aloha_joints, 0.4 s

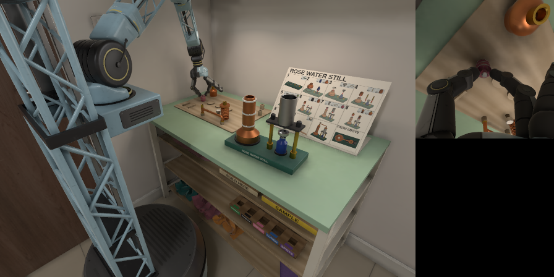R joints -17 52 10 92 -22 37 91, 746 271 814, 6 -8 -100, 64 -76 10, 19, tips 0 -22 176, 30 122 159, 0 20 178, -30 125 157. Torso joints 520. Base. Camera -203 -708 1285, 60 61 -52, 69 -73 -5
[-0.294, 0.913, 0.171, 1.598, -0.389, 0.645, 1.583, 0.12, 0.000, -0.022, 0.176, 0.030, 0.122, 0.159, 0.000, 0.020, 0.178, -0.030, 0.125, 0.157, 0.520, 0.000, 0.000, 0.000]

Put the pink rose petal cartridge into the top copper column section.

[-0.295, 0.912, 0.170, 1.598, -0.389, 0.646, 1.584, 0.08, 0.000, -0.020, 0.175, 0.030, 0.125, 0.156, 0.000, 0.015, 0.178, -0.030, 0.125, 0.156, 0.520, 0.000, 0.000, 0.000]
